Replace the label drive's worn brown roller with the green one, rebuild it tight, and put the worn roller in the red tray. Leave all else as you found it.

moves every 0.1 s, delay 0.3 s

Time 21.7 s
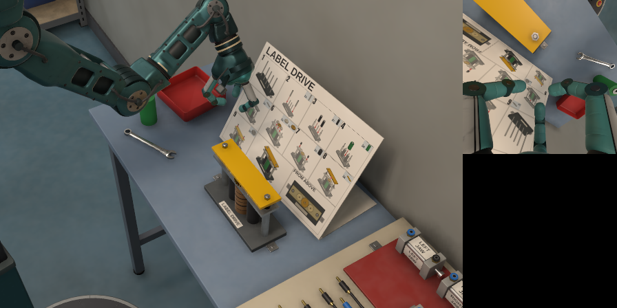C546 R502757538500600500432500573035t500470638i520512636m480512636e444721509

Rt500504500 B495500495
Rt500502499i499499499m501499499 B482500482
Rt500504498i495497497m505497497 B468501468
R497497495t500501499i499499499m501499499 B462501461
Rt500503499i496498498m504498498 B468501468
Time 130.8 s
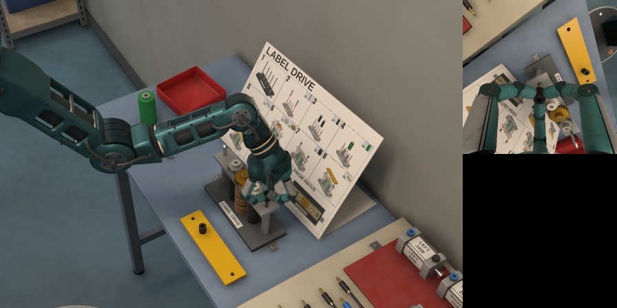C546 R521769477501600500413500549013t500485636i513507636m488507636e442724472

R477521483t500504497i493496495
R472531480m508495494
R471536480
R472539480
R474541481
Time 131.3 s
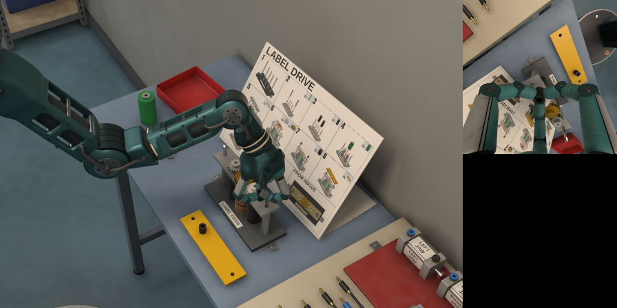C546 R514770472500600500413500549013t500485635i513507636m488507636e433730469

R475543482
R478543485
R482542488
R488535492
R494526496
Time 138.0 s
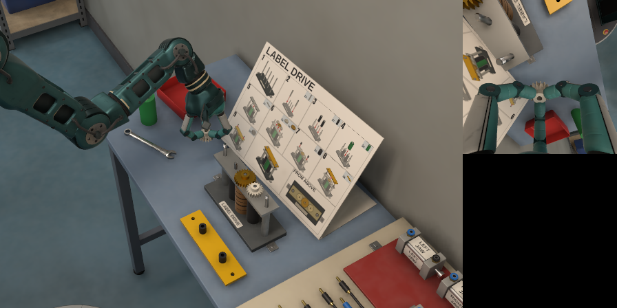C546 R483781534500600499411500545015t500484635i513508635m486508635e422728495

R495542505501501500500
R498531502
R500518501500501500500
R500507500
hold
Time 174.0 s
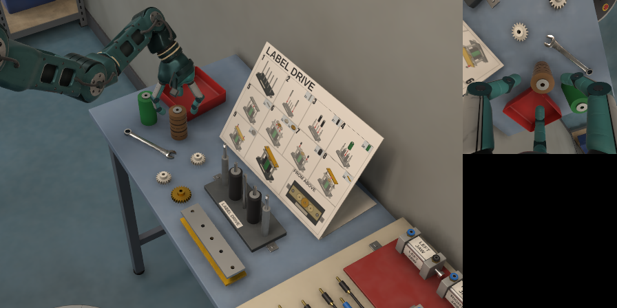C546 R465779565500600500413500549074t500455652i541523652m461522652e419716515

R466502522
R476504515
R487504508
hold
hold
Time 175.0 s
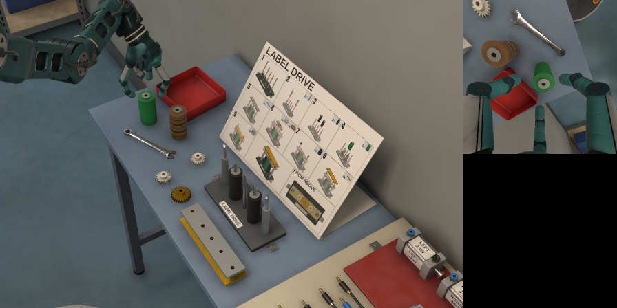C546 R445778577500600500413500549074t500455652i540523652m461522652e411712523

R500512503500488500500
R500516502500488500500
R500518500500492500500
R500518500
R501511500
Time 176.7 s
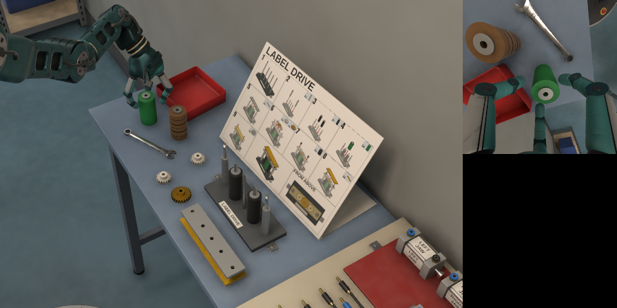C546 R445788579500600500406500533062t500465653i539522652m467519653e411712524

hold
hold
hold
Rt500503500i498499500m502499500
Rt500505500i493496500m504498500
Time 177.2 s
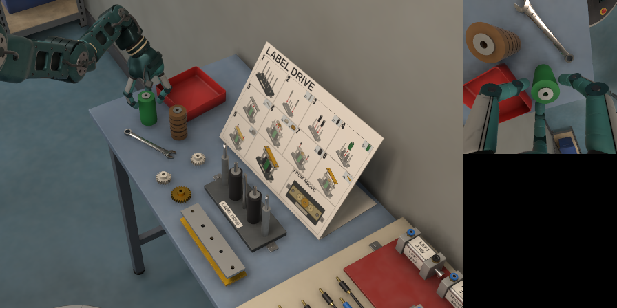C546 R445788579500600500406500533052t500471653i539522652m475514652e411712524

Rt500505500i490494500
Rt500505500i490494500m504498500
Rt500501500i499500500m501500500
Rt500506497i493496497m508495496
R500500500t500512494i484491494m516491492
Rt500514494i481489493m518490491
R500497500t500510496i485491495m513492494
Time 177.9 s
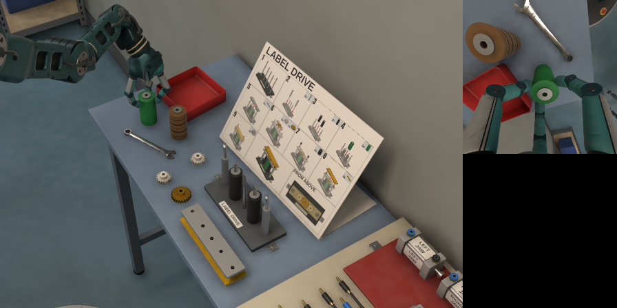C546 R445788579500600500406500533043t500476653i534519653m477513653e411712524

R500487499t500511495i483490494m515492493
R501475497t500509496i485491495m513493494
R503465487500501500500t500511495i483490494m515492493
R506460475t500512495i481489493m517491492
R510463464500502500500t500514494i479488492m519490491
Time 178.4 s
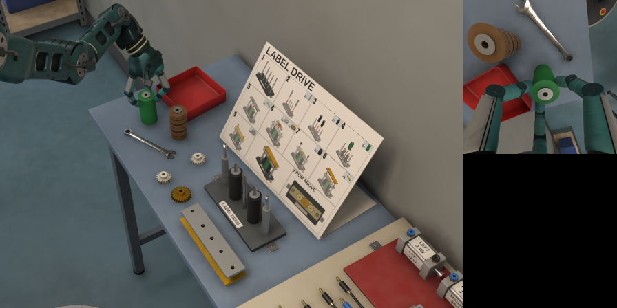C546 R445784579500600500406500533039t500478652i533519652m479512651e410714521

R515468458500502500500m519490491
R518474455499502501500m518490491
R521477454499503501500m518490491
R524481455499503500500
R526483456499503500500
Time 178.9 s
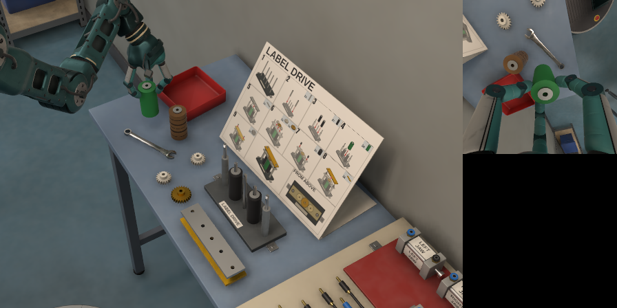C546 R450766563501600501406500535039t500478651i533519652m480512651e411725507

R528484456499503500500
R530485457
R532487458500502500500
R534488459500503500500m519491491
R536489461499503500500m519491491
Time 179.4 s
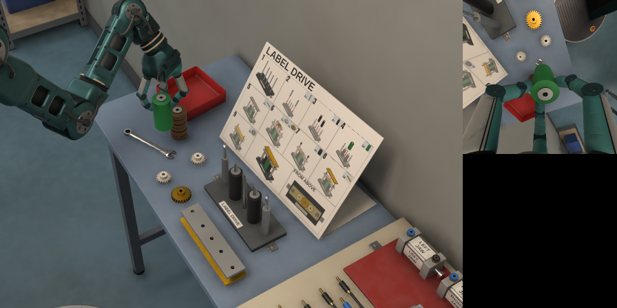C546 R464757539500600500408500540039t500478651i533519652m480512651e416730496

R537490462499503499500m519491491
R539491464500503499500m519491491
R540492465i478488492m519491491
R542494466499502500500m519491491
R543495468499502500500m519491491
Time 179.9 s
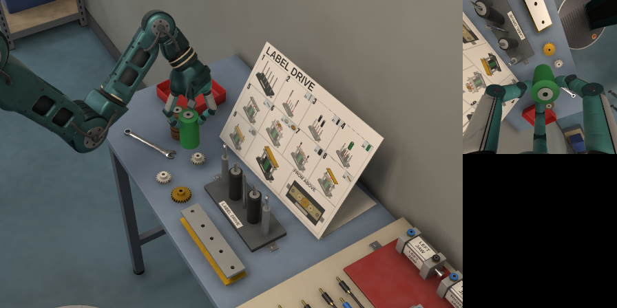C546 R482751518500600500410500544039t500478651i533519652m480512651e426729489

R542497471500502499500m519491491
R539499476500502499500m519491491
R530502483m519491491
R519503490m519491491
R508502496m519492491
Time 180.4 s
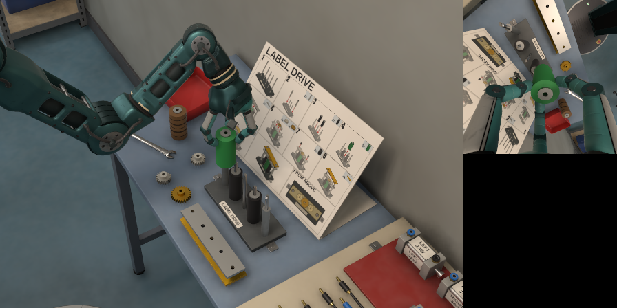C546 R504749502500600500412500548039t500478651i533519652m480512651e439724484

R502500499m519492491
Rm519492491
Rm519492491
Rm519492491
Rm519492491
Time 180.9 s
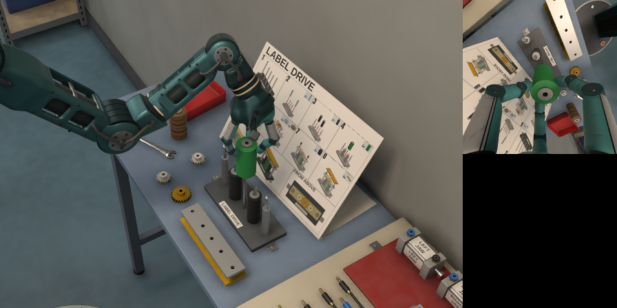C546 R512750498500600500412500548039t500478651i533519652m480512651e442722483

Rm519492491
Rm519492491
Rm519492491
R499502500m520492491
R499504500m520492491
R499505500m520492491
R499504500m520492491
R499504500m520492490
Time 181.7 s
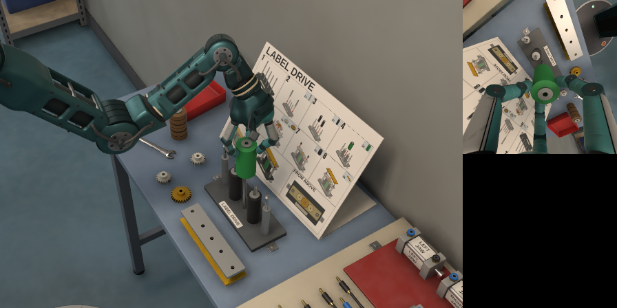C546 R511751498500600500412500548039t500478651i533519652m480512652e441722483

R500504500m520493490
R500505500m520493490
R500504500m520493491
R500504500m520493491
R500504500m520493491
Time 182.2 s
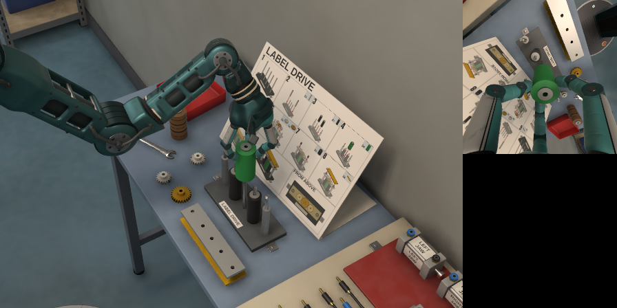C546 R511754498500600500412500548039t500478651i533519652m480512651e440723483

R499503500m520493491
Rm520493491
R500500500m520493491
Rt501513494m520493490
Rm520493490
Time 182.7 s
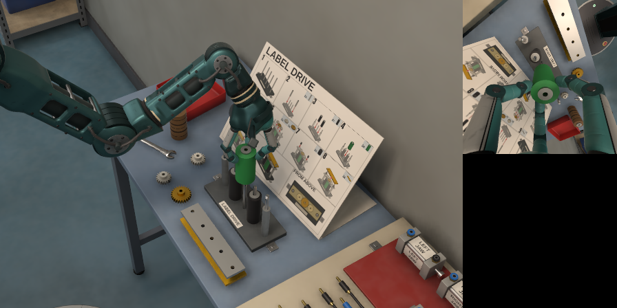C546 R511756498500600500412500548039t500478651i533519652m480512652e439724482

R500505500m520493491
R500515500m520493491
R499524500m520494491
R499529500t501513495m520494491
R500531500t501513495m520494491
R500532500t501513495m520494491
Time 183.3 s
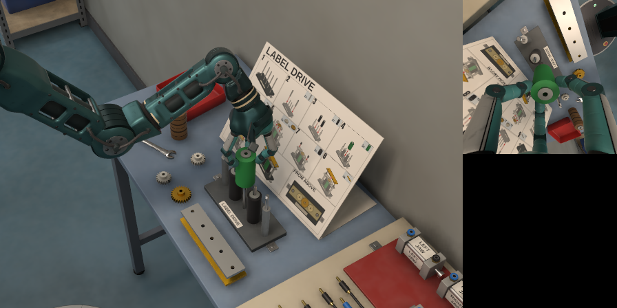C546 R511762498500600500412500548039t500478651i533519652m480512652e438725482

R500531500t501513494i478488491m520494490
R499531500t501513494m520494491
R499526500t501513494m520494491
R500520500t501513494m520494490
R500512500t501513494m520494490
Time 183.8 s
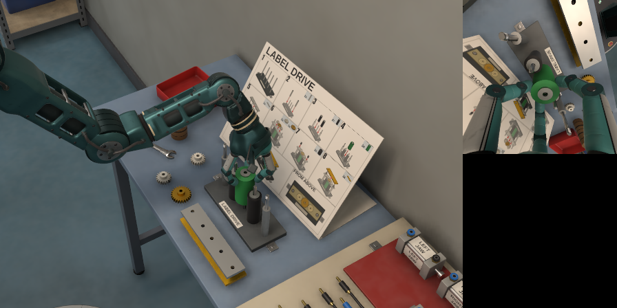C546 R511779498500600500412500548039t500478652i532519652m480512651e435727481

Rt501513495m520494491
Rt501513495i479488492m520494491
Rt501513495m520494491
Rt501512495m518493492
Rt500506498i490494497m509497497
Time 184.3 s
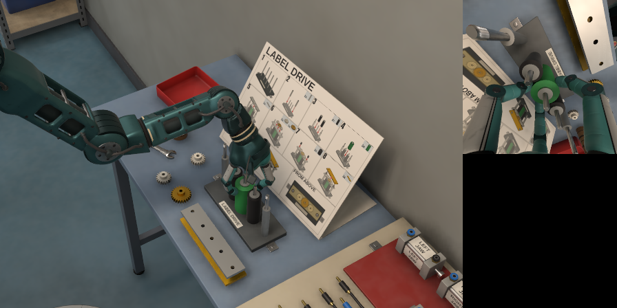C546 R511784498500600500412500548039t500478652i532519652m480512651e435727480

Rt500499500i500500501m500500501
R500499500i501500500m499500500
Rt500498500i501501500m499501500
R500493500t500498499i501501499m498501499
R500482500t500497500i502501500m497501500
R499470498t500487500i507504500m490506500
R496463495t500482501i512507501m485508501
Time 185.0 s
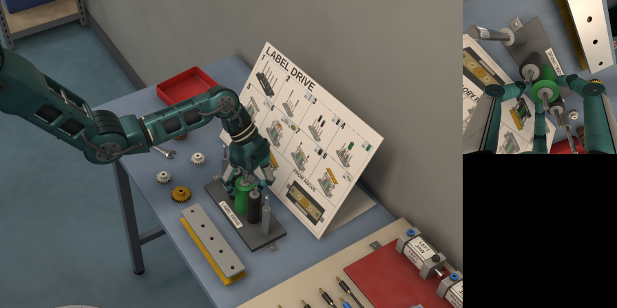C546 R511783498500600500412500548044t500475652i535520652m477513652e435727480

R492468488t500479500i515509500m482510500
R486480480t500485500i512507500m486508500
R481498471i506503500
R477514465i501500500
R476525464i498499500
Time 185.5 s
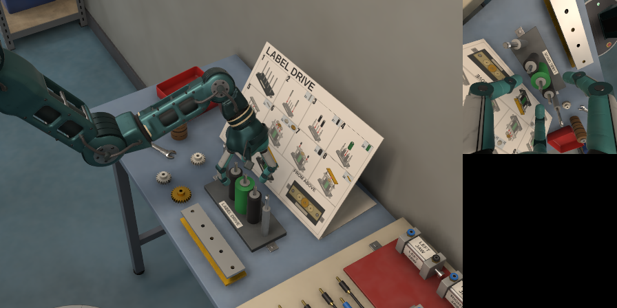C546 R508769493501600500412501548084t500452652i549528653m460523652e433729478

R476530466i496498500
R479533470i496498500
R482534475500501500500i496497500
R487530482
R492523488
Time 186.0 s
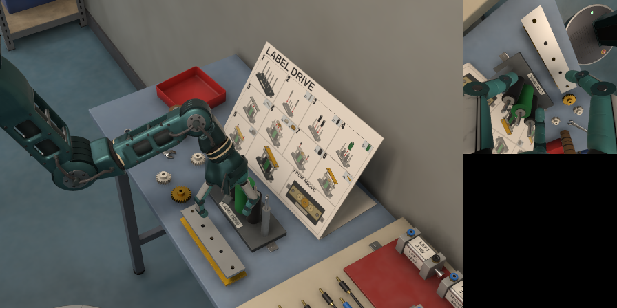C546 R496781476500600500412500548088t500449652i548528653m456525652e418736468

R496514494
Ri499499500
hold
hold
hold
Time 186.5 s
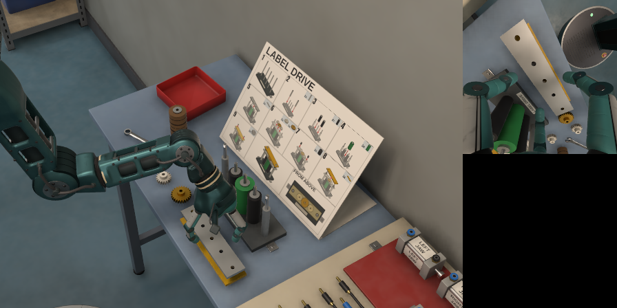C546 R492791470500600500413500549086t500449652i545526653m456525652e412738466

R500509500
R501518501500499500500
R501520501
R501516501
R500509501
hold
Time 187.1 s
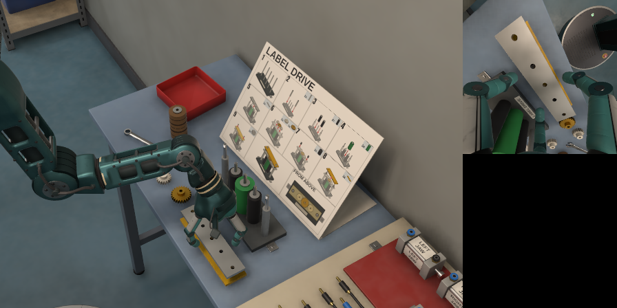C546 R492796470500600500412500548085t500449652i545526653m456525652e412738466

hold
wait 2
Rt500506500i495497500m505497500
Rt500511500i490494500m510494500
Rt500512500i490494500m510494500
Rt500503500i497498500m502499500
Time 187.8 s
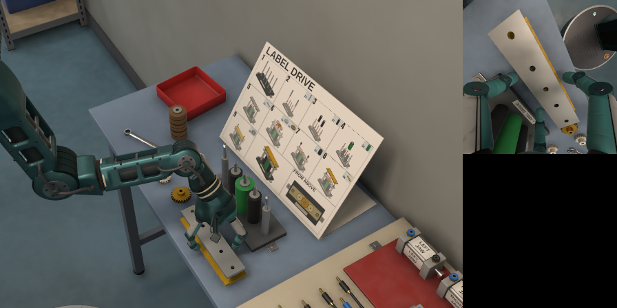C546 R492799471500600500412500548085t500449652i545526653m456525652e412738466

Rt500503499i495497498m504498499
Rt500506498i490494497m509495498
Rt500510498i486492496m514492497
Rm512493497
R500492500t500510498i484491496m512493496
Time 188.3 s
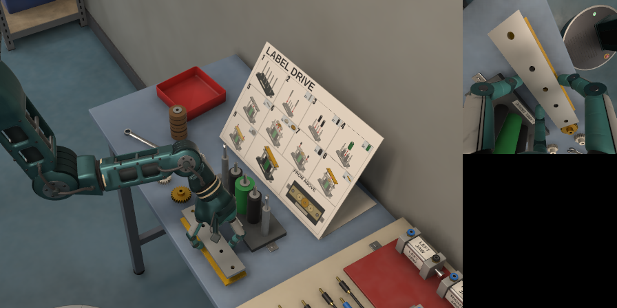C546 R492799471500600500412500548064t500460652i536521652m466520652e412738466

R501479501m511494497
R504464505
R508453511
R513449518
R518451525
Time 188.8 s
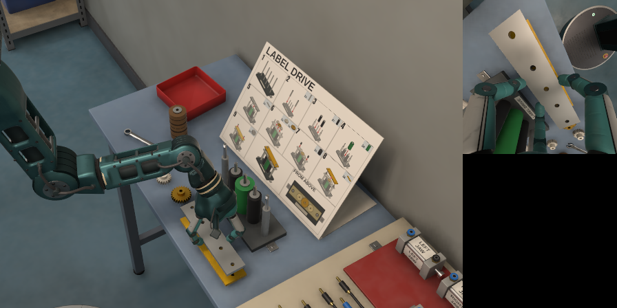C546 R493791471500600500412500548057t500466651i537521653m471517651e413738466

R523456532
R526462536
R526471538
R526481538
R521493532
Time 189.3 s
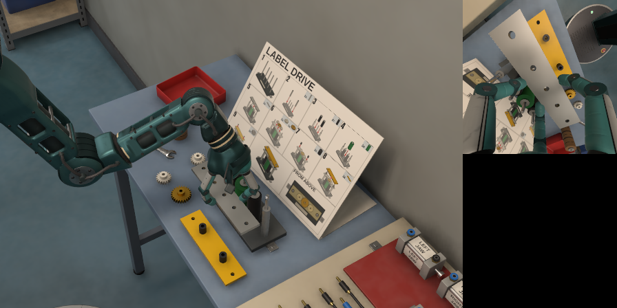C546 R503768485500600500412500548056t500466651i537521653m471516651e428732474

R513505520
R506509509
R502505502
hold
hold
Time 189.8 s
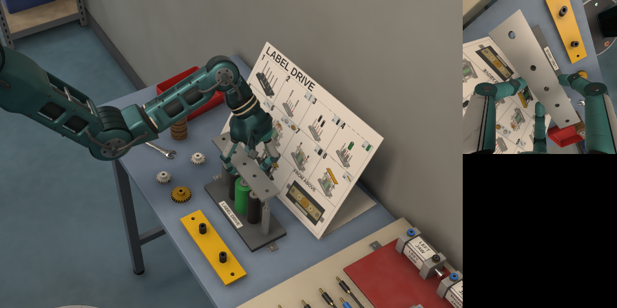C546 R512765499500600500412500548056t500466651i537521653m471516651e438725482

hold
Rt500505499i484491496m507496498
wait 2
R500500501
R500502502499501501500
R500504502498501501500t500504499i485491496
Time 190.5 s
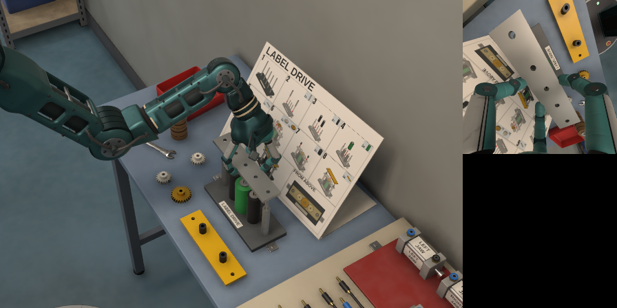C546 R512766498500600500412500548057t500466651i537521653m471517651e438725482

R500504501
R500504501
R500504500
R500504500
R500504500
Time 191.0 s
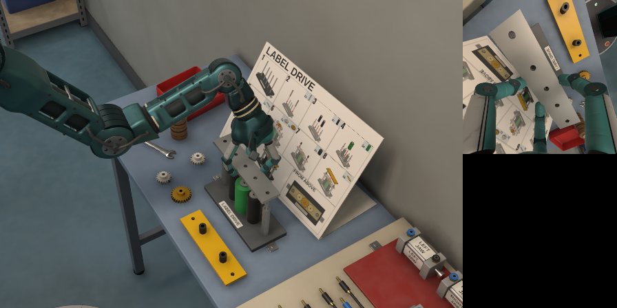C546 R512768499499600498413500549057t500466651i537521653m471517651e438725482

R500503499
R500502499
hold
R499500501
hold
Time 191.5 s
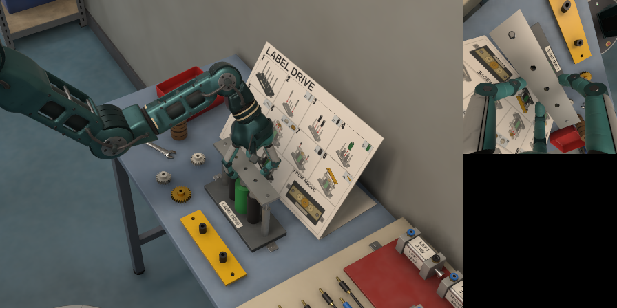C546 R512770499499600498413500549057t500466651i537521653m471517651e438725482

R500500501
hold
R499499499
R499500499
R499503500
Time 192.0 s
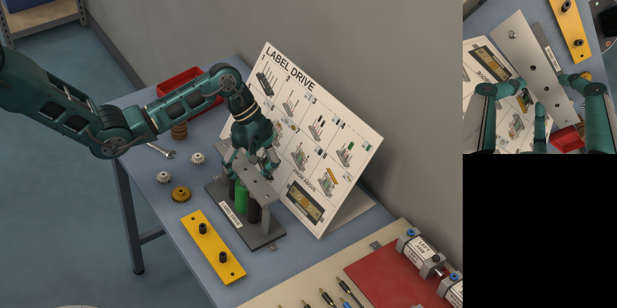C546 R512770499499600498413500549057t500466651i537522653m471516651e438725482

R500505501
R500505500
R500505500
R500505500
R500504500
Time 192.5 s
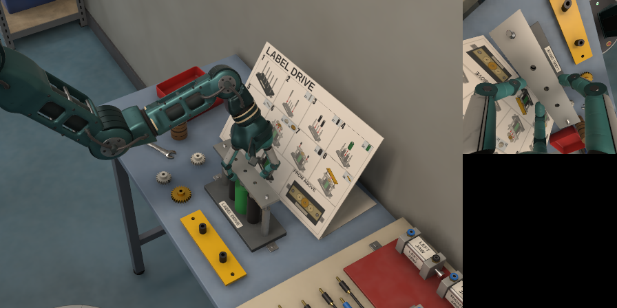C546 R512772499499600498413500549057t500466651i537522653m471517651e437725482

R500504500
R499505500
R499505500
R500505500
R500505500
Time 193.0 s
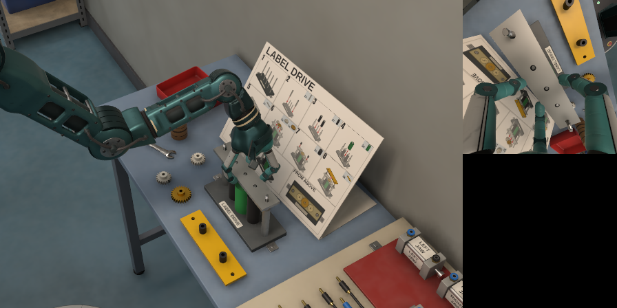C546 R512775499499600498413500549057t500466651i537522653m471517651e437725482

R500504500
R500504500
R500505500
R500505500
R500503500
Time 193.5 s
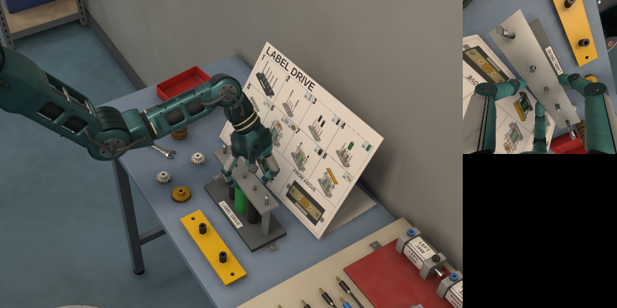C546 R512778499499600498413500549057t500466651i537522653m471517651e437726482

R500501500
hold
hold
R500501500t500503499i487492497m505497499
Rt500497500i492496498m499501500
Rt500491501i499499500m492504501
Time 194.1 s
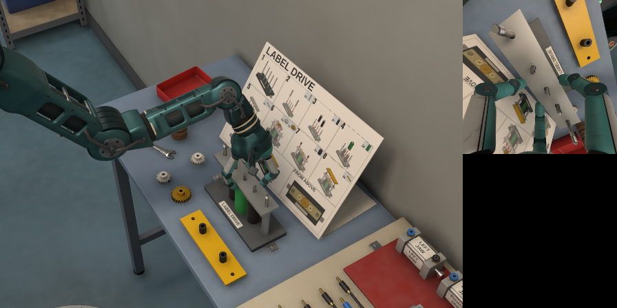C546 R512779499499600498413500549057t500466651i537522653m471517651e437726482

Rt500490501i501501500m490506501
Rt500491501m490506501
Ri501501500
Rt500499500m498501500
hold
R500496500
R500489500
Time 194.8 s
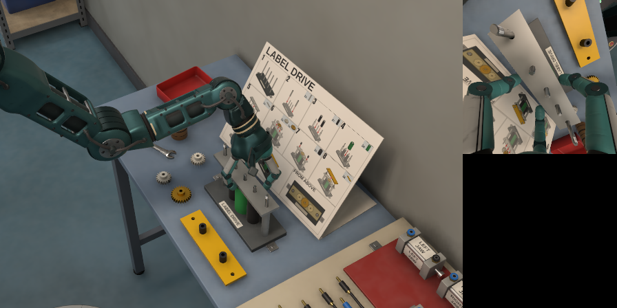C546 R512780499499600498413500549074t500455653i539523653m460523652e437726482

R500486500
R500489500
R500494500
hold
hold
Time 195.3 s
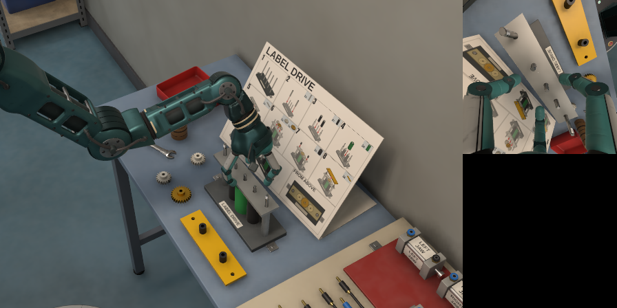C546 R512775499499600498413500549074t500455652i539523653m460523652e437725482

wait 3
Rt500498501i501501501m499500501
Rt500489503i510506503m491505503
Rt500478503i522513502m479512503
Rt500469500i525515500m475515500
Rt500472497i525514497m475514497
hold
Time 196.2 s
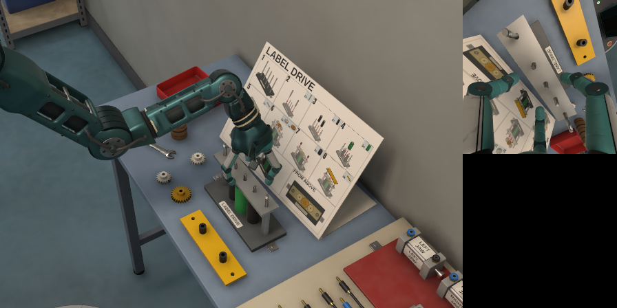C546 R512775499499600498413500549095t500444655i548528655m452528655e437725482

hold
Rt500497499
Rt500498500
Rt500499500
hold
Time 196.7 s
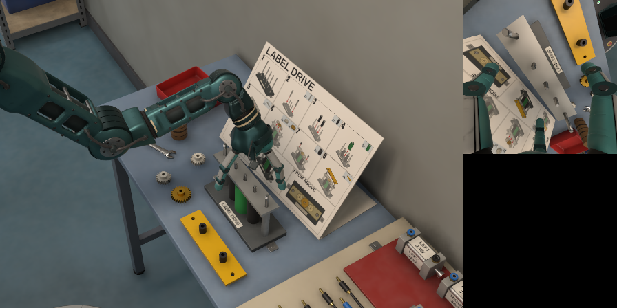C546 R512775499499600498413500549148t500417652i573542653m428542653e437725482

R499495500t500509500i495497500m505497500
R498487501t500513500i490495500m510494500
R494480502t500512500i490494500m510494500
R489477503t500508500i491495500m510494500
R482479504t500505500i491495500m510494500
R477481505t500504500i491495500m510494500
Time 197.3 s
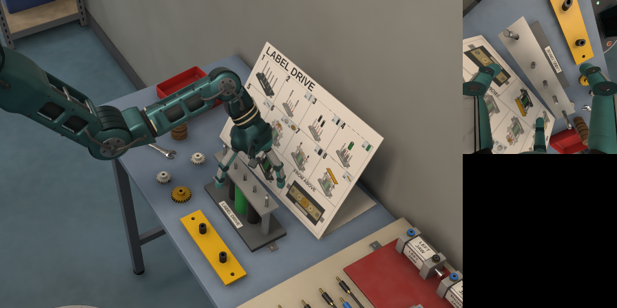C546 R511771499499600498413500549134t500426653i566538653m435538653e437725482

R471487507t500505500i491495500m510494500
R466495508t500507500i491495500m510494500
R464504508t500508500i490495500m510494500
R465512508501500500500t500508500i490494500m510494500
R467518508t500508500i490494500m510494496
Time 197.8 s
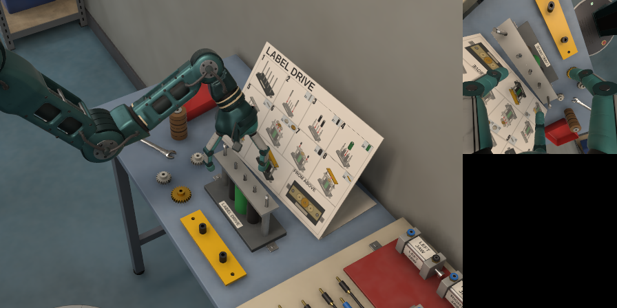C546 R500762502500600499413501549107t500434653i553530653m449529653e429730482

R470522507t500508499i490494495m510494491
R472525507t500509500i490494490m510494488
R474528507t500509500i490494486m511494487
R477531506t500512494i490494488m510494492
R480533504t500512490i490494493m509495496
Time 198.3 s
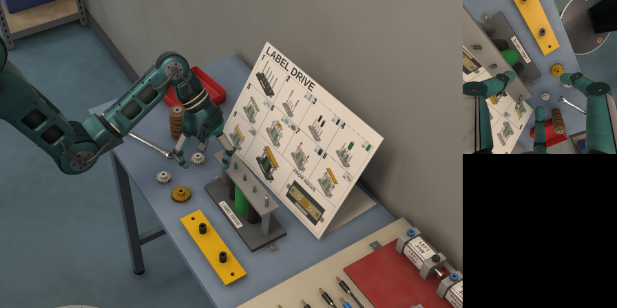C546 R482770506500600499413501549074t500447652i537522650m465520647e415736479

R484534503t500511487i491495497
R488535503t500512489i495497499m505497499
R492533502501500500500t500510493i496498499
R494529502t500508497m502499500
R496523501t500505499i498499500
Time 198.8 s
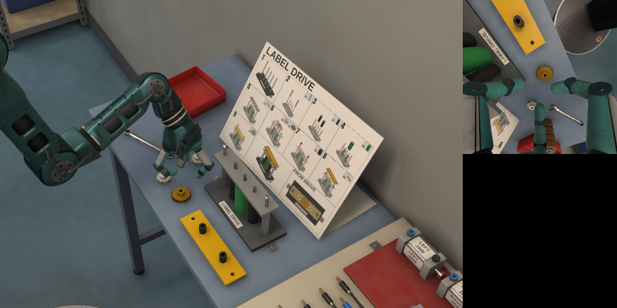C546 R472787509500600499413501549041t500465641i522513637m478512637e407738474

R498518500t500504500
R499512500t500499499i498499499m502499499
Rt500502500i499500500m500500499
R500501500m499500500
hold
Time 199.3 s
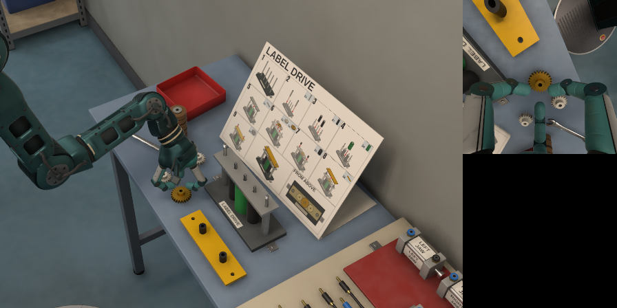C546 R469800509500600500413500549029t500476636i520511636m481511637e405739474

hold
hold
R500509500
R500517500
R500519500
R501516500
